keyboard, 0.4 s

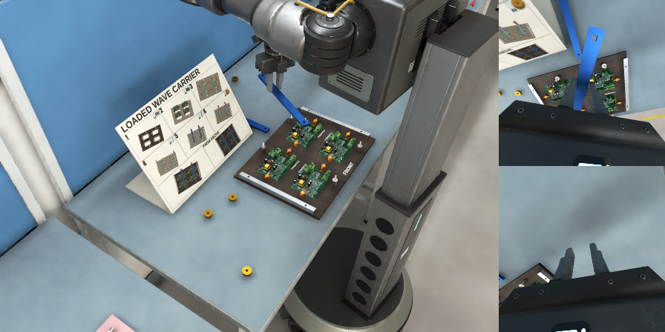R 259 954 1410, 0 100 -1, 82 0 57, 30. L 68 851 1147, -1 100 0, 89 1 45, 21. Base. Camera 1049, -1 73 69, 100 1 0

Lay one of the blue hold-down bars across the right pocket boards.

R> a7 f7 w18 e18 L> d83 f66 s1 q19 x21
